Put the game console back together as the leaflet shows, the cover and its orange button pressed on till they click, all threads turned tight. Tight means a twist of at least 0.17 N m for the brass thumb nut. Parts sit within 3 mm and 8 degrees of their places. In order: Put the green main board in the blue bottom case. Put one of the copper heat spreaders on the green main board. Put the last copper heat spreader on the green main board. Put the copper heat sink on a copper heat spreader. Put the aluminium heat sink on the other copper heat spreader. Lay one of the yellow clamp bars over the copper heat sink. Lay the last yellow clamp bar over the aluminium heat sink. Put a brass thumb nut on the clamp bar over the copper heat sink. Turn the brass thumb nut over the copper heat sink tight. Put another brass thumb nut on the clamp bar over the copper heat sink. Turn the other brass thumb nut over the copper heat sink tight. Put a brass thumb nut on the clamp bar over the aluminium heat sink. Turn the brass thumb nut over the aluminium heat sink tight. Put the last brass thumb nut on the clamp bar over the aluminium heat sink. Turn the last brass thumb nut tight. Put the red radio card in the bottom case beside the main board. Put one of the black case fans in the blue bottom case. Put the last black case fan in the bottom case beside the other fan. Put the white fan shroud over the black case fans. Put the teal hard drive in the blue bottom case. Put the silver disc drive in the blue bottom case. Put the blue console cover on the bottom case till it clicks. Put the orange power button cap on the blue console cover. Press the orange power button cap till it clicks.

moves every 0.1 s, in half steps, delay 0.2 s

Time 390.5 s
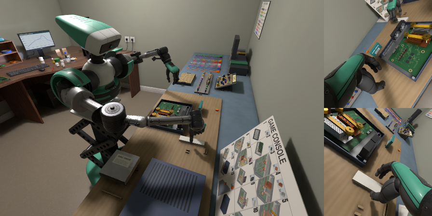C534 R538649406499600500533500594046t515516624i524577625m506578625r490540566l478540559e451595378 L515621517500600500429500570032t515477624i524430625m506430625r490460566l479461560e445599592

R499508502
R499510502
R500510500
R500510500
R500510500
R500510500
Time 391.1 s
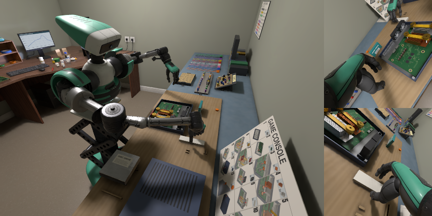C534 R538651406499600500533500594046t515516624i524577625m506578625r490540566l478540559e451596378 L515621517500600500429500570032t515477624i524430625m506430625r490460566l479461560e445599592

R500510500
R500512500
R500512500
R500510500
R500506500
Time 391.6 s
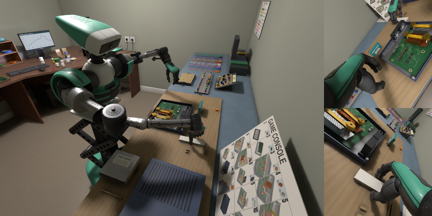C534 R538654406499600500533500594046t515516624i524577625m506578625r490540566l478540559e451598379 L515621517500600500429500570032t515477624i524430625m506430625r490460566l479461560e445599592

R500504500
R498506499
R500500500
Rm501500500
hold
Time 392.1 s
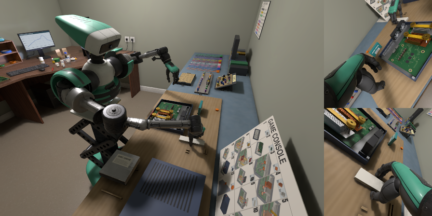C534 R538655406500600500533500594046t515516624i524577625m506577625r490540566l478540559e451598379 L515621517500600500429500570032t515477624i524430625m506430625r490460566l479461560e445599592

hold
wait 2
R497496498
R496494500499500497500t500503500i500498500m500497500
R498494499499502497500t500505500i500496500m499495500
R498498499t500505500i500496500
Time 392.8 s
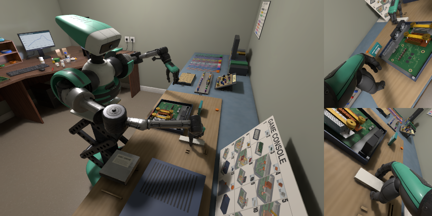C534 R538655406499600500533500594046t515516624i524577625m507577625r490540566l478540559e451598379 L515621517500600500429500570032t515477624i524430625m506430625r490460566l479461560e445599592

Rt500504500i500496500m500495500
R500500500500498500500t500504500i500496500m500495500
Rt500504500i500496500m500495500
Rt500505500i500496500m500498500
Rt500499500i500496500m500501500
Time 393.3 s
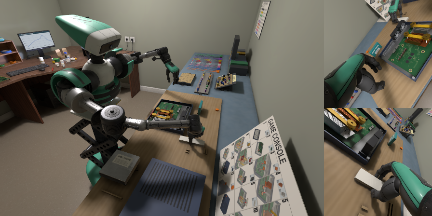C534 R538655406501600500533500594033t515522625i524571625m506570625r490540566l478540559e450598378 L515621517500600500429500570032t515477624i524430625m506430625r490460566l479461560e445599592

Rt500503499i500499500m500498499
Rt501510497i500497499m500494498r500500498l501500499
Rt501518496i499495499m500492498r500500497l501500497
Rt501518495i499492498m500491497
R499496502t501517496r500500497l501500497
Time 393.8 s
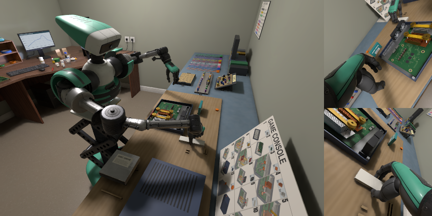C534 R538655406501600500533500594030t515524624i524569625m506569625r490540565l479540559e450598378 L515621517500600500429500570032t515477624i524430625m506430625r490460566l479461560e445599592

R499490502r500500497
R500482500l500500498
R500476500500502500500m499491497r500500497l500500498
R500464500500516500500
R499452502500532500500r500501497l500501498
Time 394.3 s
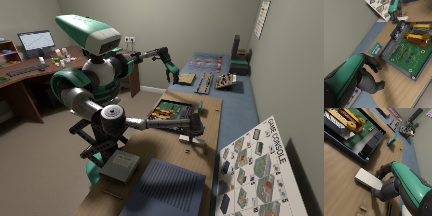C534 R538653406501600500533500594029t515525624i524569625m507569625r490540561l479540555e450597377 L515621517500600500429500570032t515477624i524430625m506430625r490460566l479461560e445599592

R497442505500546500500
R494440515502554501500e463460453
R493444524502558501500r500501499l500501499
R492452533500560500500
R491462539500560500500
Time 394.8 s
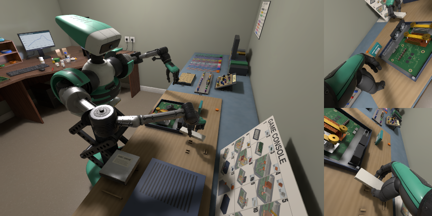C534 R537641407500600499560500580029t515525624i524569625m506569625r490541557l478541552e443591368 L515621517500600500429500570032t515477624i524430625m506430625r490460566l479461560e445599592

R491472543501560498500r500501499
R489480547502562501500
R487486550502562501500e510454515
R487492553500562500500
R488496556500562500500
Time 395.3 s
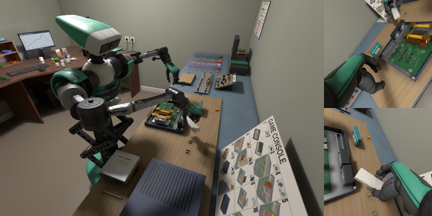C534 R535632416501600499590500543029t515525624i524569625m506569625r490542556l478542551e439580364 L515621517500600500429500570032t515477624i524430625m506430625r490460566l479461560e445599592

R486498559500562500500
R485502561500558500500
R485506565500550500500
R486510564500540500500e539490560
R489518549500522500500e528494547
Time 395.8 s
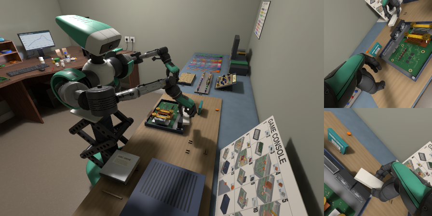C534 R531631430500600500599500489029t515525624i524569625m506569625r490542556l478542551e447572374 L515621517500600500429500570032t515477624i524430625m506430625r490460566l479461560e445599592

R492524533
R494520515501502503500
hold
R500498500500500500500
hold
